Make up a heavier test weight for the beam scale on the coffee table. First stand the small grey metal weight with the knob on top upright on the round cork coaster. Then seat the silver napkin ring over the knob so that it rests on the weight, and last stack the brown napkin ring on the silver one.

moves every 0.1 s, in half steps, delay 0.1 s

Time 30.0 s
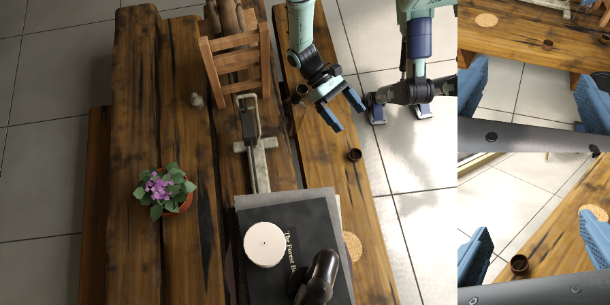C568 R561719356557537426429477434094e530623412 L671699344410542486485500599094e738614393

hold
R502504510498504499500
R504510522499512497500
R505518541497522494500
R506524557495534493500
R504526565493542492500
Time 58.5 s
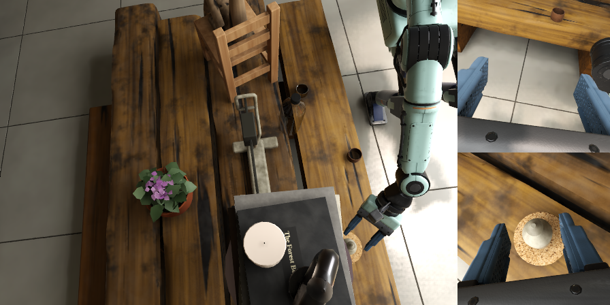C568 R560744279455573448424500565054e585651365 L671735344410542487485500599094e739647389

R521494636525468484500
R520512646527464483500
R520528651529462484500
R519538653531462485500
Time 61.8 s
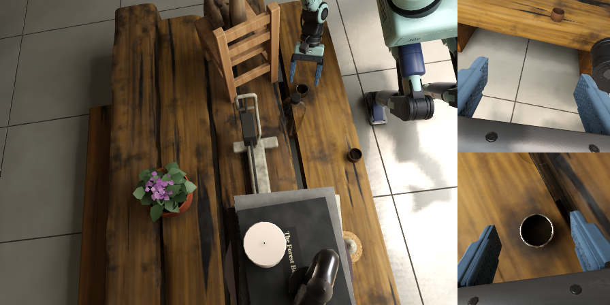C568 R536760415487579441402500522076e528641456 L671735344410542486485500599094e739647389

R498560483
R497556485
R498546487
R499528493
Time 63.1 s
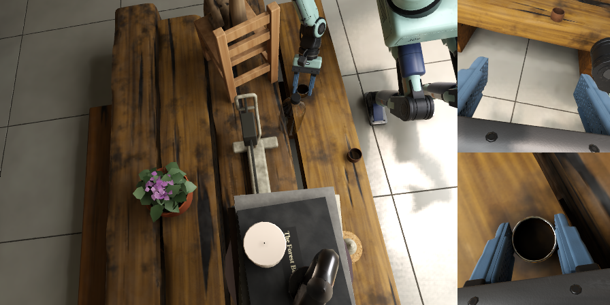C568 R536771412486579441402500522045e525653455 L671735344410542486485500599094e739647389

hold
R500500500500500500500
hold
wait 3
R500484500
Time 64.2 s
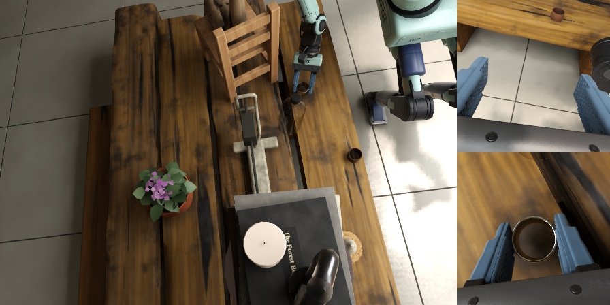C568 R536766411487579440402500522045e526647453 L671735344410542486485500599094e739647389

R539466444
R557476414500498500500
R569484392
R575490379
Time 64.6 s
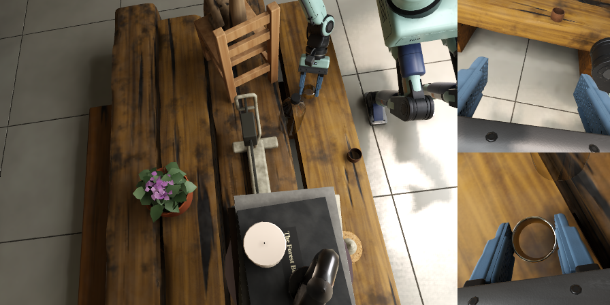C568 R542762403487579440402500522045e526644448 L671735344410542486485500599094e739647389

R577494371
R574494369500502500500
R571492366
R565490365500504500500
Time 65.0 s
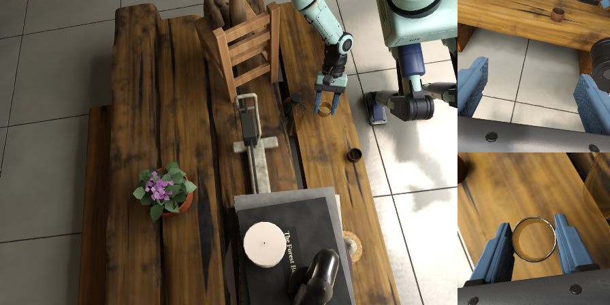C568 R554760380487579440402500522045e526649425 L671735344410542486485500599094e739647389

R559488364500504500500e542504373
R553484361500506500500e550496379
R548478358500508500500e556490389
R540474356500510500500
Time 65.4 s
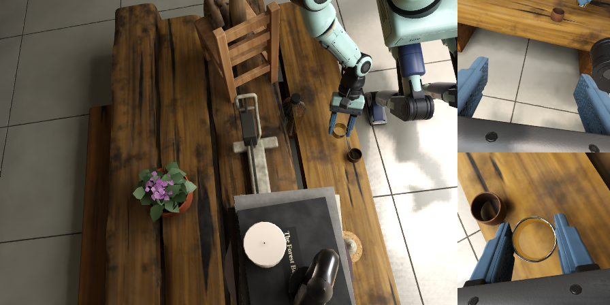C568 R562759362485579440403500524045e531650410 L671735344410542486485500599094e739647389

R534470355500512500500
R525468355500514500500
R516464355500516500500
R507462354500516500500
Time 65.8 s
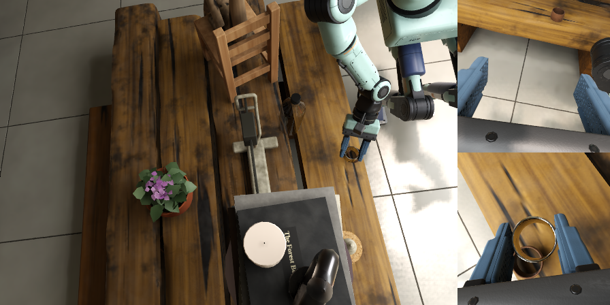C568 R567754337481579442405500531045e542646393 L671735344410542486485500599094e739647389

R500460355500518500500
R493460356500518500500
R485460357500520500500
R479462355498520499500
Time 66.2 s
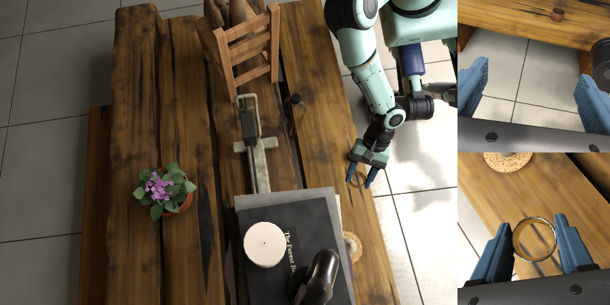C568 R567749317476579444408499539045e549644387 L671735344410542486485500599094e739647389

R475466355498520499500
R469472357498520499500
R465478357500518500500
R464488363500518500500
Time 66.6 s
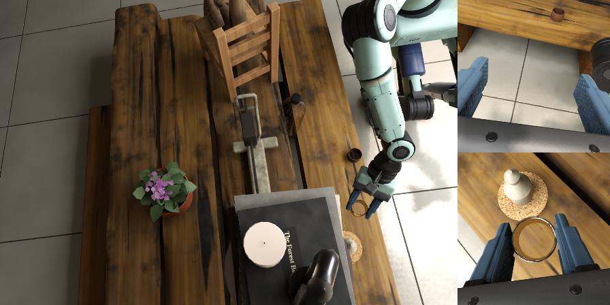C568 R563744294471579446412500548045e557647378 L671735344410542486485500599094e739647389

R464500375500516500500
R472514404
R479522437500508500500
R488520467
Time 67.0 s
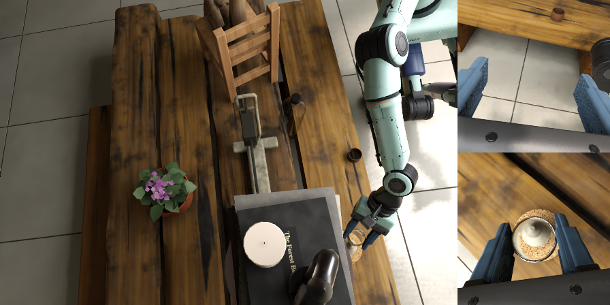C568 R558744275466579449417500555045e567662369 L671735344410542486485500599094e739647389

hold
hold
hold
hold
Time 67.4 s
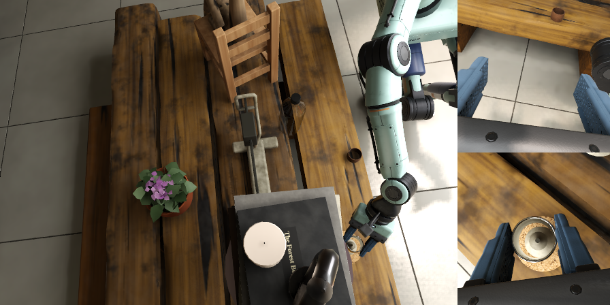C568 R557746273466579450417500556045e569665368 L671735344410542486485500599094e739647389

R500516500
R500530500
R500546500
R500552500
R502550501
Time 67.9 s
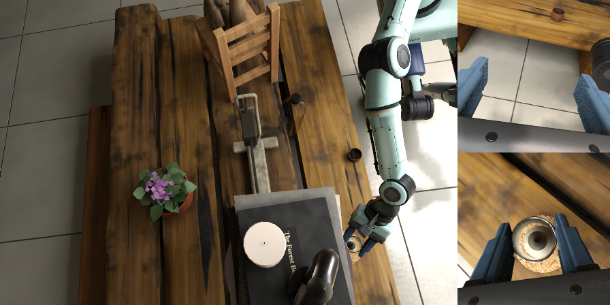C568 R557750273466579450417500556045e570669368 L671735344410542486485500599094e739647389

R500542500
R500532500
R500526500
R500518500
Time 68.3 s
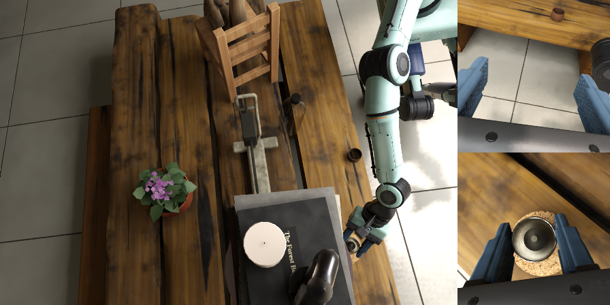C568 R557757273466579450417500556045e572674367 L671735344410542486485500599094e739647389

hold
hold
hold
R500502500500500500527
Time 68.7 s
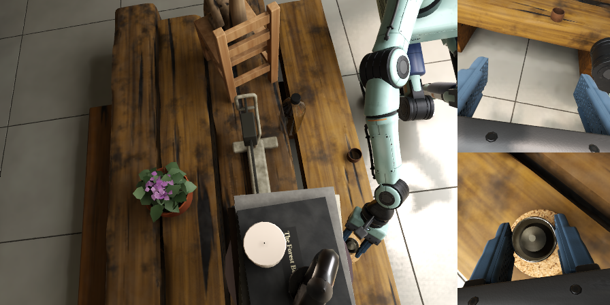C568 R557758273466579450417500556045e572675367 L671735344410542486485500599094e739647389

hold
hold
hold
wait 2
R503486506
